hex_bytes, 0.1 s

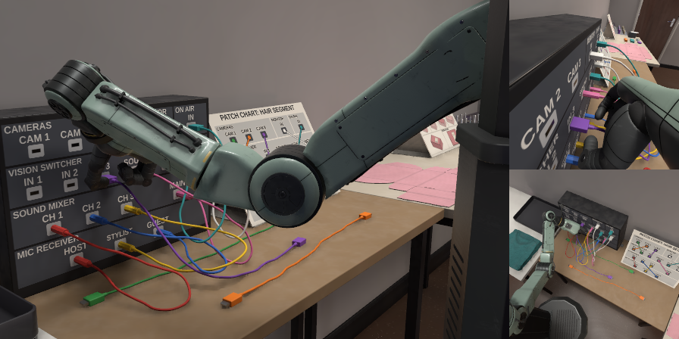R -258 249 963, -32 88 36, 72 -2 69, 19, tips 22 29 129, 23 81 130, 8 52 88, -13 48 80. Base. Camera 1205, 0 22 98, 100 0 0

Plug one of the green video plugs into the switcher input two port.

7D27DA7838277FE7B4DA2800800800800800800800800800800800800800800800
